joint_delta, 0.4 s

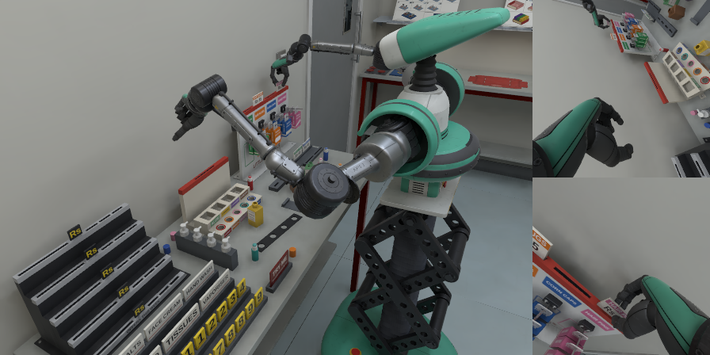R joints 109 46 -102 64 -101 56 -163, 688 -353 1138, 10 -18 -98, 99 6 9, 15, tips 15 31 124, 24 61 126, 7 61 125, -10 43 58, -22 42 52. L joints 65 78 -29 90 99 -71 -74, 536 452 1250, 64 27 -72, -38 92 1, 24, tips 15 -20 124, 15 -74 126, 6 -43 74, -10 -40 66, -21 -39 59. Torso joints 314. Base. Camera -173 1158 1675, 46 -73 -51, -86 -52 -3

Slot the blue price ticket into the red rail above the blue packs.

R500501500500500500500512t500495500i500507500m499507500r500498506l501497506 L500500500500500500500501t500500500i500500499m500499500r500500499l500500500 B500500500
